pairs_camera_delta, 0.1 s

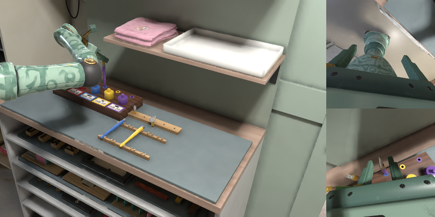R -264 -219 1406, 52 29 80, 70 39 -60, 36. L -689 -242 1100, -4 85 52, 99 10 -7, 110. Base. Camera 1609, 5 -85 -52

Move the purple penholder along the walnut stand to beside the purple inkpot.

R: position x=+0 y=+10 z=+7 rotation rx=+4.7 ry=+0.1 rz=-4.6 | L: position x=+0 y=+0 z=+0 | base forward=+0 left=+0 turn_left=+0.0
